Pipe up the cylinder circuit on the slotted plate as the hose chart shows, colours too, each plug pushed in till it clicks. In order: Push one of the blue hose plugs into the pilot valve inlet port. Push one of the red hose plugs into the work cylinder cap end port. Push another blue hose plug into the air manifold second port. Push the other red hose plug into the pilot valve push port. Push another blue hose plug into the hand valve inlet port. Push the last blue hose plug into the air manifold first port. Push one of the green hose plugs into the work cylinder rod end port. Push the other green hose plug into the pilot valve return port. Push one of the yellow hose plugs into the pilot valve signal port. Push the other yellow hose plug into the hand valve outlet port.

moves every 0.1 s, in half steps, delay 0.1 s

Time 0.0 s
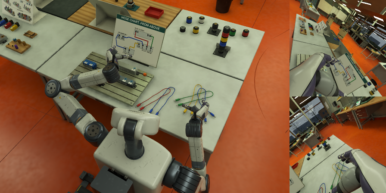C552 R558781454467538586594505534096t515488623i521606624m504606625r487607622l472604602e561834363 L460734509557535575580499439096t515512623i521394624m504394625r487393622l472396602e378750457

hold
Lm500502500
Li498500500m500519499r500511501l500502501
Li496500500m500544485r500542494l502524507
Li495500500m502555462r502563467l506554496
Lm502541456r503551448l507561468
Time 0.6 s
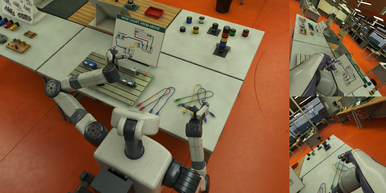C552 R558781454467538586594506534096t515488623i521606624m504606625r487607622l472604602e561834363 L460734509557535575580499439080t515512623i517394624m504439609r488438613l474423609e378750457

Li498500500m502517469r502523457l505538455
Ll501510466
Lm500501494l500499484
Lt500499500i500501500m500500496r500499495
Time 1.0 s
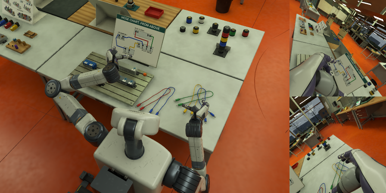C552 R558781454467538586594506534096t515488623i521606624m504606625r487607622l472604602e561834363 L460734509557535575580499439072t515512623i515395624m506456577r490461570l478461563e378750457

Lt500488501i500511501m500500497l501500496
L500498500t500486501i500512501
Lt500487499i500515495
Lt500489493i500514487
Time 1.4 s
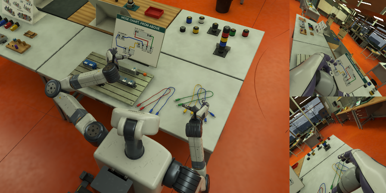C552 R558781454467538586594506534096t515488623i521606624m504606625r487607622l472604602e561834363 L460734509557535575580499439051t515498624i516409624m506456575r490460566l479461559e378750457

Lt500487485i500513483
Lt501489485i501510488
Lt501489489i501510495
Lt501490495i501510499
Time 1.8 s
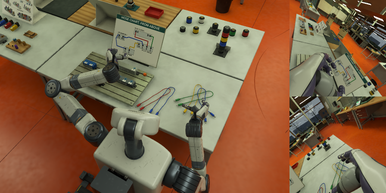C552 R558781454467538586594506534096t515488623i521606624m504606625r487607622l472604602e561834363 L460734509557535575580499439027t516483608i516425608m506456575r490460566l479461559e378750457

Li501505500
Lt500497499i500505500
Li500503500
hold
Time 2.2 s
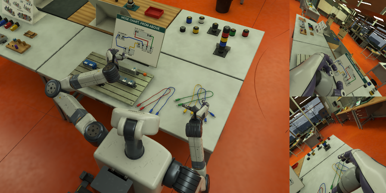C552 R558781454467538586594506534096t515488623i521606624m504606625r487607622l472604602e561834363 L460734509557535575580499439017t517477606i517433608m506456574r490460566l479461559e378750457

Lt500497500i500501500
Lt501496500
Lt501500500i500501500
Lt501496499i501506498m500500498r500500498l500500499
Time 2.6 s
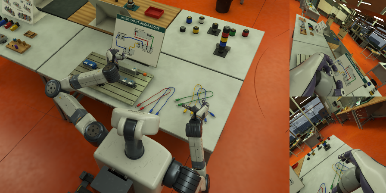C552 R558781454467538586594506534096t515488623i521606624m504606625r487607622l472604602e561834363 L460734509557535575580499439014t517474606i517433608m506456574r490460566l479461559e378750457

Lt500499500i500501500m501500500r501500500l500500501
Lt500495499i501504498m500500499r500500499l500500499
Lt500500501i500497501m500500501r500500501l500500501
hold
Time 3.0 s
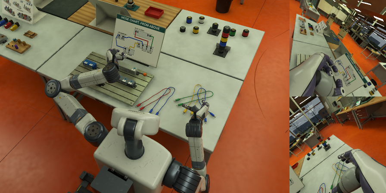C552 R558781454467538586594506534096t515488623i521606624m504606625r487607622l472604602e561834363 L460734509557535575580499439009t517471606i518437607m506456573r490460565l479461559e378750457

Li499497501
B500501499
B500507492
B500517480
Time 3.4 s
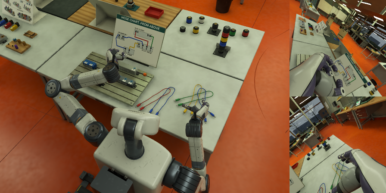C552 R558781454467538586594506533096t515488623i521606624m504606625r487607622l472604602e560834363 L461734509557535574579500439012t517472607i517434608m506457574r490460566l479461560e378750458

B500529466
B499540453
B497550442
B494558433
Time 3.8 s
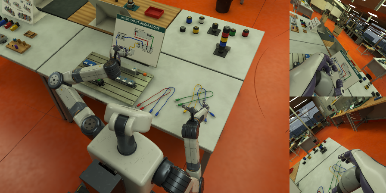C552 R557781451478538590598506521096t515488623i521606624m504606625r487607622l472604602e548834360 L468734517566535566571500429012t517472607i517434608m506457574r490460566l479461560e379750477

B491564427
B488568422
B484566422
B480565423
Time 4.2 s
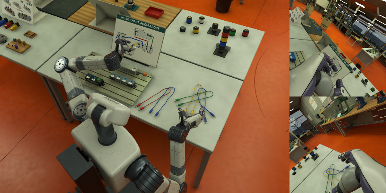C552 R550781442498538592600506500096t515488623i521606624m504606625r487607622l472604602e522834355 L477734526579535550554499416012t517472607i517434608m506457574r490460566l479461560e382750505

B478559427
B477553434
B478543444
B481534454
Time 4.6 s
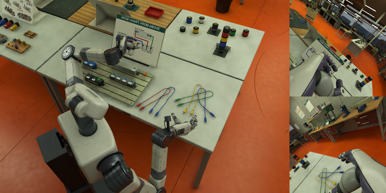C552 R540781431516538591598505480096t515488623i521606624m504606625r487607622l472604602e495834351 L484734528587535534537499407012t517472607i517434608m506457574r490460566l479461560e387750525

B486524466
B491513480
hold
hold
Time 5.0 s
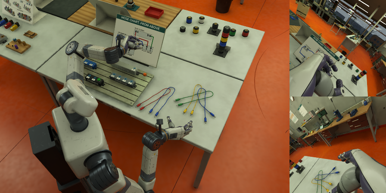C552 R535781426522538590596505474096t515488623i521606624m504606625r487607622l472604602e486834349 L487734527590535528530499405012t517472607i517434608m506457574r490460566l479461560e390750531

hold
hold
hold
hold
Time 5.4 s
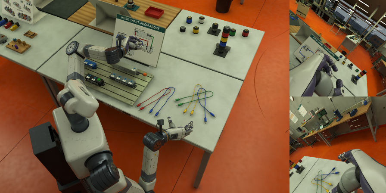C552 R536781426522538590596506474096t515488623i521606624m504606625r487607622l472604602e486834349 L488734526589535528530499405012t517472607i517434608m506457574r490460566l479461560e390750531

hold
hold
hold
hold
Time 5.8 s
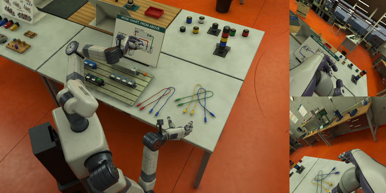C552 R536781426522538590596506474096t515488623i521606624m504606625r487607622l472604602e486834349 L487734526589535528530499405012t517472607i517434608m506457574r490460566l479461560e390750531

hold
R500502500 L500502500
R500514500e500514500 L500514500e500514500
R500532500e500532500 L500532500e500532500
R500548500e498546499 L500548500e500546500
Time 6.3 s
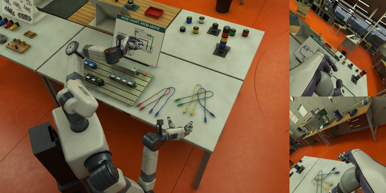C552 R536783426522538590596506474096t515488623i521606624m504606625r487607622l472604602e486836349 L487736526589535528530499405012t517472607i517434608m506457574r490460566l479461560e390752531

R502552501e497548497 L502552501e498548499
R500548500e498548499 L500548500e500546500
R500536500e507540505 L500534500e502540501
L500516500e504526502
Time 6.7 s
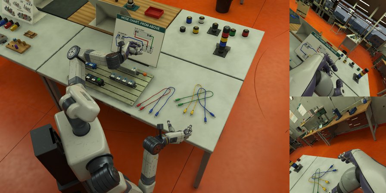C552 R536793426522538590596506474096t515488623i521606624m504606625r487607622l472604602e486846349 L487745526589535528530499405012t517472607i517434608m506457574r490460566l479461560e390761531

Le502508501
hold
R499502497 L499502497
hold
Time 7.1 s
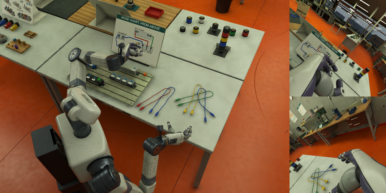C552 R536794426522538590596506474096t515488623i521606624m504606625r487607622l472604602e486846349 L488746526589535528530499405012t517472607i517434608m506457574r490460566l479461560e390762531

hold
hold
L502504501500502504500
L506512500500504511500
L513520499499508517500
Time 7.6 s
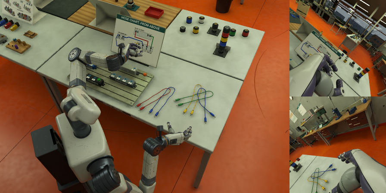C552 R536794426522538590596506474096t515488623i521606624m504606625r487607622l472604602e486846349 L488747526589536528530500404012t517472607i517434608m506457574r490460566l479461560e390762531

L519530497501512524500
L523538497500516530500
L526546495500520537500e516508502
L529554492500526543500e525512502
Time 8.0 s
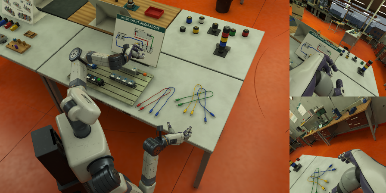C552 R536794426522538590596506474096t515488623i521606624m504606625r487607622l472604602e486847349 L491754525583551520521505402012t517472607i517434608m506457574r490460566l479461560e393763531

L531562489500530548500e524514504
L530568484500536552500e524512504
L528572479500542552500e523512503
L528576475498550553500e525514502
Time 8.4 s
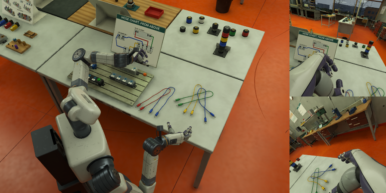C552 R536794426522538590596506474096t515488623i521606624m504606625r487607622l472604602e486847349 L496767522564576504497508400012t517472607i517434608m506457574r490460566l479461560e398766532

L525578471497554550500e527522502
L522578468495560550500e530526501
L520576463493564544500e530524500
L518574462490570541500e529522499
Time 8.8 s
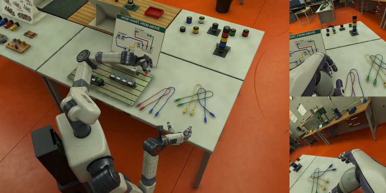C552 R536794426522538590596505474096t515488623i521606624m504606625r487607622l472604602e486846349 L500784515532593483458497409012t517472607i517434608m506457574r490460566l479461560e404770532

L515570459490572535500e531528498
L512566460488574530500e527532498
L510560459485574520500e530534495
L510556459481574514500e528534494
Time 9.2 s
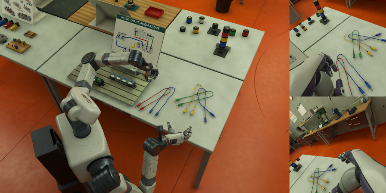C552 R536794426522538590596506474096t515488623i521606624m504606625r487607622l472604602e486846349 L501797507497595468423477440012t517472607i517434608m506457574r490460566l479461560e410776531

L510552461480570507500e522538494
L510546465480566501500
L508542469481562494500
L510538470479558487500
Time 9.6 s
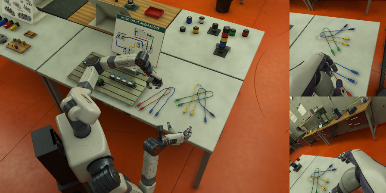C552 R536794426522538590596506474096t515488623i521606624m504606625r487607622l472604602e486846349 L503807499476589462406469486012t517472607i517434608m506457574r490460566l479461560e414783530

L511534474480552485500
L512530477481546483500
L512528481482540482500
L513526484482534480500
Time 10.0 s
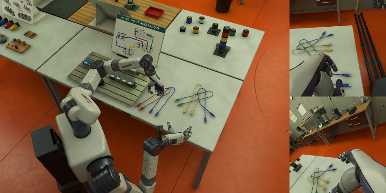C552 R536794426522538590596506474096t515488623i521606624m504606625r487607622l472604602e486846349 L505813494471587460405479523012t517472607i517434608m506457574r490460566l479461560e417789528

L510522487484526481500
L509518489487522484500
L508514492491516485500
L507512494492512488500
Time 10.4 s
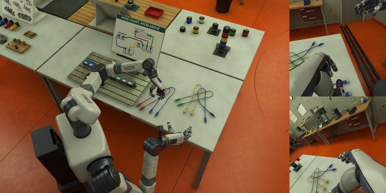C552 R536794426522538590596506474096t515488623i521606624m504606625r487607622l472604602e486846349 L507817491474586456409494541012t517472607i517434608m506457574r490460566l479461560e419794526

L504508495495508491500
Le502498501
L501500498498502499500
hold
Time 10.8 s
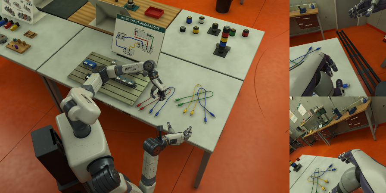C552 R536794426522538590596506474096t515488623i521606624m504606625r487607622l472604602e486847349 L508819490476586455411500546012t517472607i517434608m506457574r490460566l479461560e419795526

hold
hold
L505522498500504500500
L513548495500510500500
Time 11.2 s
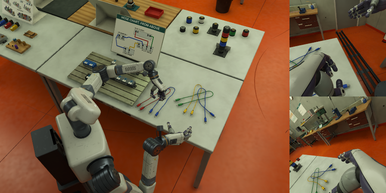C552 R536794426522538590596505474096t515488623i521606624m504606625r487607622l472604602e486846349 L508820490476586454412500547012t517472607i517434608m506457574r490460566l479461560e419795526

L518576494500516500500
L517586496502518501500
L510586497503518499500
L503576497501516498500
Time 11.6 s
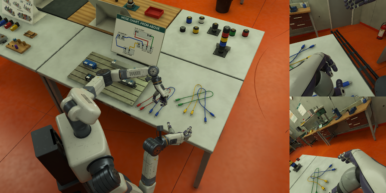C552 R536794426522538590596506474096t515488623i521606624m504606625r487607622l472604602e486846349 L511836489471586458418500557012t517472607i517434608m506457574r490460566l479461560e426802522

L500560496500510500500
L498542495
L498522495
L499508497
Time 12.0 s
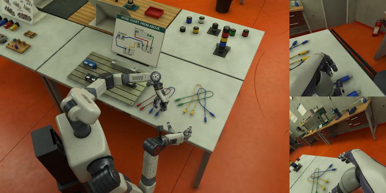C552 R536794426522538590596506474096t515488623i521606624m504606625r487607622l472604602e486846349 L511845488469586459420500560012t517472607i517434608m506457574r490460566l479461560e427805520

hold
hold
L498510495
L493522491e493504501
L489534485500502500500e489508500
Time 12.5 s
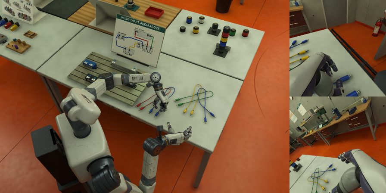C552 R536794426522538590596506474096t515488623i521606624m504606625r487607622l472604602e486847349 L510846488469586459420500560012t517472607i517434608m506457574r490460566l479461560e426806520

L491534485
L494530489
L496522494
L497512497
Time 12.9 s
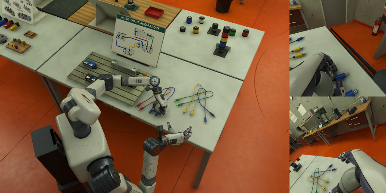C552 R536794426522538590596506474096t515488623i521606624m504606625r487607622l472604602e487847349 L509852485468586459421500561012t517472607i517434608m506457574r490460566l479461560e425808519

hold
hold
hold
hold
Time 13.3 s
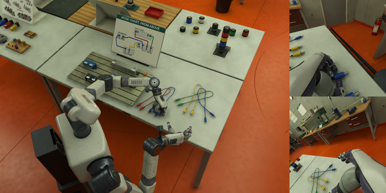C552 R536794426522538590596506474096t515488623i521606624m504606625r487607622l472604602e486847349 L508853485469586459421500561012t517472607i517434608m506457574r490460566l479461560e425808519

hold
hold
L500502500
L500504500
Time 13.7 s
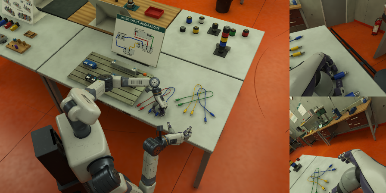C552 R536794426522538590596506474096t515488623i521606624m504606625r487607622l472604602e486847349 L508853485469586459421500561012t517472607i517434608m506457574r490460566l479461560e425808519

L500506500
L500508500
L500512500
L500500500
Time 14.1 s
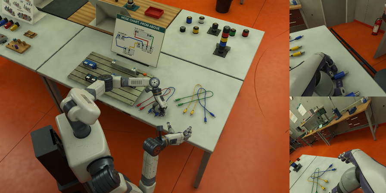C552 R536794426522538590596505474096t515488623i521606624m504606625r487607622l472604602e486847349 L508854485469586459421500561012t518472606i517434607m506457574r490460566l479461560e425808519

L500500500500500500500
hold
hold
hold
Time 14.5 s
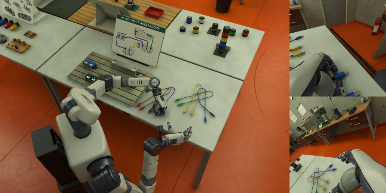C552 R536794426522538590596506474096t515488623i521606624m504606625r487607622l472604602e486847349 L508854485469586459421500561012t518472606i517434608m506457574r490460566l479461560e425808519

Lt499500500
R500500500
hold
Lt500495500i501505500
hold
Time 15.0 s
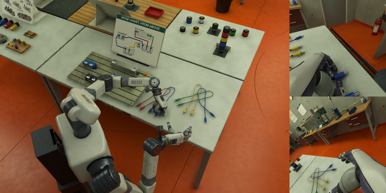C552 R536794426522538590596505474096t515488623i521606624m504606625r487607622l472604602e486847349 L508854485469586459421500561012t517472606i517434608m506457574r490460566l479461560e425808519

Li501505500
Li500505500
Li500505500
Lt499498500i500505500
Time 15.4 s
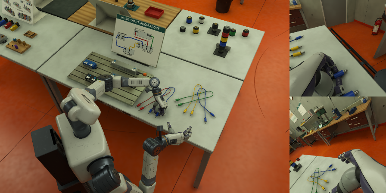C552 R536794426522538590596506474096t515488623i521606624m504606625r487607622l472604602e486847349 L508854485469586459421500561004t518467606i518440608m506457574r490460566l479461560e425808519

Lt500496497i501506497m500500499r500500499l500500499
Lt501488494i502512493m500500497r500500497l501500497
Lt502485492i503514491
Lt501490496i502510495m500500497r500500497l501499497
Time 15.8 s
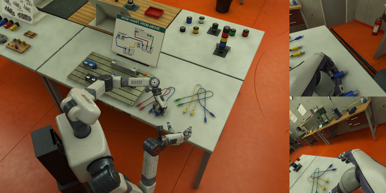C552 R536794426522538590596506474096t515488623i521606624m504606625r487607622l472604602e486847349 L508854485469586459421500561001t517466605i518443607m506457572r490460564l479461558e425808519

Lt501493498i502507497m500500497r500500497l501500497
Lm500500497r500500497l500500498
Lt501493497i501508496m500500497r500500497l500500498
Lm500500497r500500497l500500498
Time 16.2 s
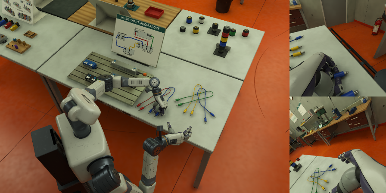C552 R536794426522538590596506474096t515488623i521606624m504606625r487607622l472604602e486847349 L508854485469586459421500561001t517466606i520443608m506456568r490460561l479461555e425808519

hold
Lm500500497r500499498l500499498
L500496500
L497478501
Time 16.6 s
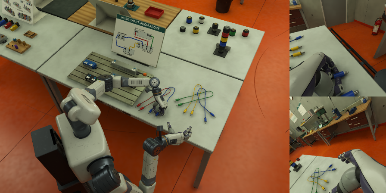C552 R536794426522538590596506474096t515488623i521606624m504606625r487607622l472604602e486847349 L508854485469586459421500561001t517466606i518443608m507456565r490460558l479460552e425808519

L495452507503498499500t501492496m500499498r499499499l500499499
L488432513512494498500
L483424519521490496500
L475422524528486494500i502509495r500499499
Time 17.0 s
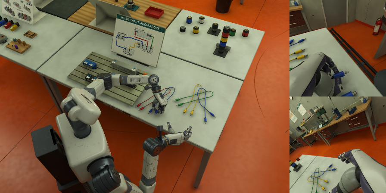C552 R536794426522538590596506474096t515488623i521606624m504606625r487607622l472604602e486847349 L507844487471588463419498559001t517466606i518443608m506455563r490459557l478459551e421803523

L470424531533484494500t501491496i502510494
L464430539536482496500t501489495i502512493r500499499
L460434544536482496500t502487494i503514492r500499499
L457442547536482496500t502485492i503515491
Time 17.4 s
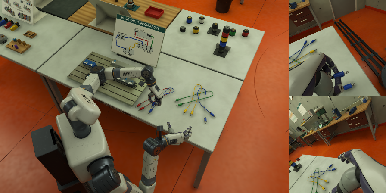C552 R536794426522538590596506474096t515488623i521606624m504606625r487607622l472604602e486847349 L501830494478596481413489547001t517466606i518443608m506455563r490458556l478459551e411793528

L452448549535482495500t503484491i504516490
L450456553536482496500t503483490i504517489
L446460558536482496500
L445468560536482496500
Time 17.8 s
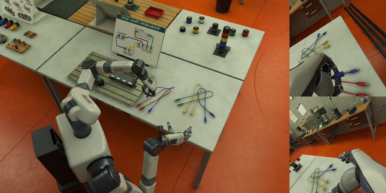C552 R536794426522538590596506474096t515488623i521606624m504606625r487607622l472604602e486847349 L492820505482598503407482532001t517465606i518443608m506455563r490457556l478459551e399784531

L444474562536482496500
L443478561536484496500
L443482561536484496500t502485492i503516490
L442488563536482496500t502483491i504517489
